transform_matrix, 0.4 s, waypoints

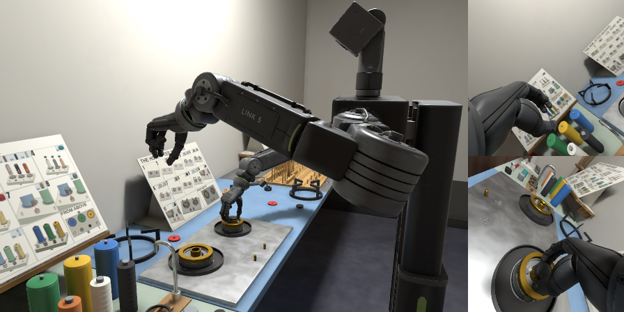R 486 -135 59, 0 0 -100, 50 87 0, 37, tips 13 14 104, 20 64 105, 6 64 105, -9 33 51, -18 33 46. L 439 381 399, 34 -9 -94, -91 24 -35, 22, tips 13 -22 104, 20 -56 105, 5 -56 105, -8 -34 55, -18 -33 50. Base. Camera 50 998 555, 35 -91 -21, -94 -35 0
right matrix: -0.867 0.498 -0.001 0.486 0.498 0.867 0.002 -0.135 0.002 0.001 -1.000 0.059; gripper: 0.037; thumb: 0.013 0.014 0.104; index: 0.020 0.064 0.105; middle: 0.006 0.064 0.105; ring: -0.009 0.033 0.051; little: -0.018 0.033 0.046
left matrix: -0.258 -0.905 0.338 0.439 -0.966 0.243 -0.087 0.381 -0.003 -0.349 -0.937 0.399; gripper: 0.022; thumb: 0.013 -0.022 0.104; index: 0.020 -0.056 0.105; middle: 0.005 -0.056 0.105; ring: -0.008 -0.034 0.055; little: -0.018 -0.033 0.050
base: 0.000 0.000 0.000

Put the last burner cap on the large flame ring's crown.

right matrix: -0.845 0.535 -0.002 0.474 0.535 0.845 0.001 -0.156 0.002 0.000 -1.000 0.102; gripper: 0.045; thumb: 0.013 0.010 0.104; index: 0.020 0.068 0.105; middle: 0.006 0.068 0.105; ring: -0.009 0.034 0.054; little: -0.018 0.033 0.048
left matrix: -0.258 -0.905 0.338 0.440 -0.966 0.242 -0.087 0.380 -0.003 -0.349 -0.937 0.399; gripper: 0.021; middle: 0.005 -0.057 0.105
